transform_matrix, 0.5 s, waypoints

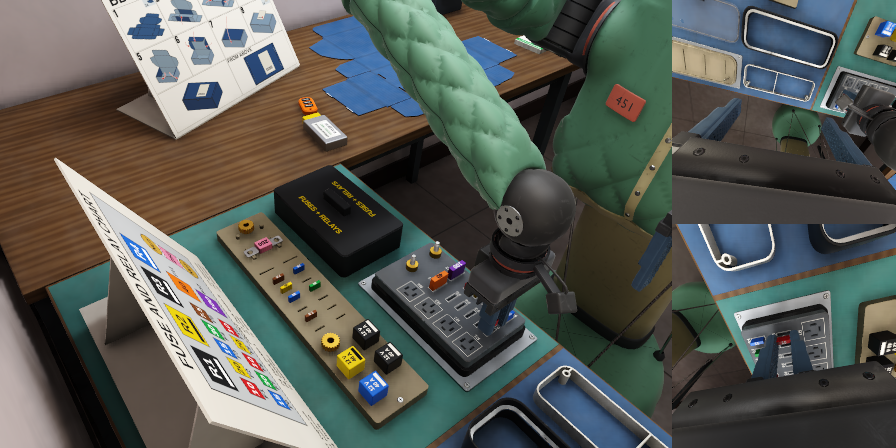R 608 84 61, 0 0 -100, 100 -2 0, 18. L 615 282 279, 0 0 -100, 0 -100 0, 110. Camera 1098 324 686, -47 -57 -68, -79 61 3
right matrix: 0.023 1.000 -0.002 0.608 1.000 -0.023 -0.004 0.084 -0.004 -0.002 -1.000 0.061; gripper: 0.018
left matrix: 1.000 0.001 -0.002 0.615 0.001 -1.000 0.001 0.282 -0.002 -0.001 -1.000 0.279; gripper: 0.110

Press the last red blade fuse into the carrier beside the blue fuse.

right matrix: 0.023 1.000 -0.002 0.608 1.000 -0.023 -0.004 0.084 -0.004 -0.002 -1.000 0.057; gripper: 0.010
left matrix: 1.000 0.001 -0.003 0.615 0.001 -1.000 0.000 0.283 -0.003 0.000 -1.000 0.279
